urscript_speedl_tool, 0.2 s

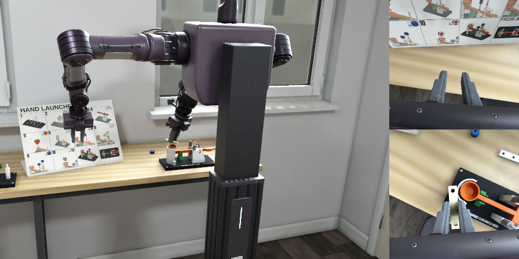R -69 567 1651, -29 93 23, 64 1 77, 13. L -449 537 1512, -15 93 34, 91 0 41, 23. Base. Camera 709, 1 30 95, 100 -5 0

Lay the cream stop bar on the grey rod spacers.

speedl(in_tool([-0.029, 0.210, -0.061, -0.40, 0.06, 0.88]), a=5) # right
rq_move(254) # right
speedl(in_tool([0.000, 0.000, 0.000, 0.00, 0.00, 0.00]), a=5) # left
rq_move(202) # left
set_base([0.000, 0.000, 0.00])
